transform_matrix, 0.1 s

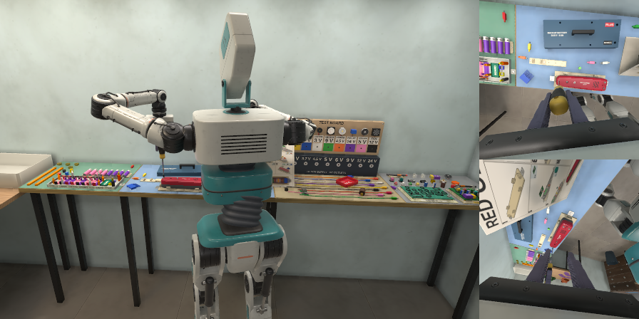R 400 18 243, 0 68 -73, -100 0 0, 44. L 424 292 223, 0 0 -100, -3 -100 0, 35. Base. Camera -1049 264 712, 91 -23 -35, -24 -97 2
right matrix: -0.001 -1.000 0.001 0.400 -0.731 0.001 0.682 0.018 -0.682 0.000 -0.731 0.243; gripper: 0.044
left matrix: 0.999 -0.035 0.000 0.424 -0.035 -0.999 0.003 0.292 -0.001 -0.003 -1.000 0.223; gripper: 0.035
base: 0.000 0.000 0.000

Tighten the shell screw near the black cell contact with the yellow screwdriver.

right matrix: -0.002 -1.000 0.001 0.400 -0.732 0.002 0.681 0.018 -0.681 0.000 -0.732 0.242
left matrix: 0.919 -0.395 0.000 0.425 -0.395 -0.919 0.003 0.294 -0.001 -0.003 -1.000 0.218; gripper: 0.001
